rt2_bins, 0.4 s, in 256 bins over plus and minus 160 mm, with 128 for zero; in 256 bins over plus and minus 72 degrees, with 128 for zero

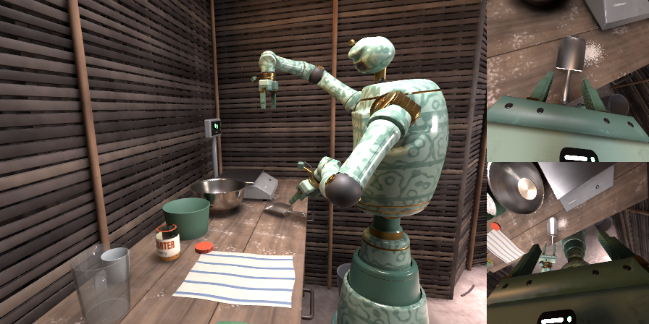R 501 -173 475, 0 0 -100, -26 -97 0, 110. L 356 52 92, 58 -39 -71, -56 -83 0, 55. Camera 295 1183 463, 24 -95 -18, -97 -24 -4

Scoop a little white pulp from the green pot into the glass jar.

0 128 128 128 128 128 128 0 130 125 119 125 123 129 141
